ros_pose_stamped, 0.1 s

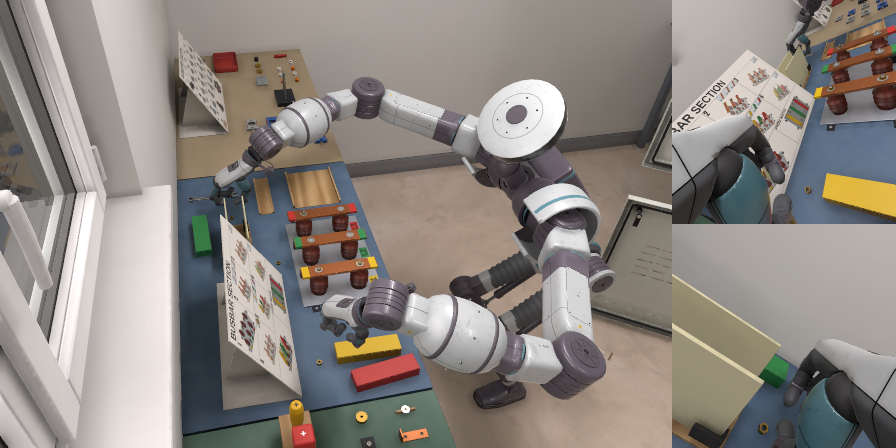R 1001 -252 55, 8 0 -100, 100 0 8, 7, tips 24 38 134, 26 78 136, 9 54 93. L 777 430 165, 0 0 -100, -64 77 0, 6, tips 24 -39 133, 26 -77 136, 9 -54 92. Base. Camera 988 1242 1262, -17 -73 -66, -98 21 2
right_pose: {position: {x: 1.0008, y: -0.2518, z: 0.0545}, orientation: {x: 0.708, y: 0.705, z: 0.029, w: 0.029}}
right_gripper: {position: 0.0074}
right_thumb: {thumb_x: 0.0235, thumb_y: 0.0384, thumb_z: 0.1337}
right_index: {index_x: 0.0261, index_y: 0.0782, index_z: 0.1357}
right_middle: {middle_x: 0.0088, middle_y: 0.0542, middle_z: 0.0931}
left_pose: {position: {x: 0.7765, y: 0.4298, z: 0.1653}, orientation: {x: -0.340, y: 0.940, z: 0.000, w: 0.000}}
left_gripper: {position: 0.0060}
left_thumb: {thumb_x: 0.0240, thumb_y: -0.0393, thumb_z: 0.1331}
left_index: {index_x: 0.0262, index_y: -0.0769, index_z: 0.1359}
left_middle: {middle_x: 0.0089, middle_y: -0.0545, middle_z: 0.0924}
base: {forward: 0.0000, left: 0.0000, turn_left: 0.000}

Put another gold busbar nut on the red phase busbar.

right_pose: {position: {x: 1.0018, y: -0.2508, z: 0.0481}, orientation: {x: 0.723, y: 0.689, z: 0.038, w: 0.025}}
right_gripper: {position: 0.0079}
right_thumb: {thumb_x: 0.0236, thumb_y: 0.0384, thumb_z: 0.1337}
right_middle: {middle_x: 0.0088, middle_y: 0.0543, middle_z: 0.0924}
left_pose: {position: {x: 0.7766, y: 0.4298, z: 0.1655}, orientation: {x: -0.340, y: 0.940, z: 0.000, w: 0.000}}
left_gripper: {position: 0.0059}
left_thumb: {thumb_x: 0.0241, thumb_y: -0.0393, thumb_z: 0.1331}
left_index: {index_x: 0.0266, index_y: -0.0767, index_z: 0.1361}
left_middle: {middle_x: 0.0089, middle_y: -0.0547, middle_z: 0.0921}
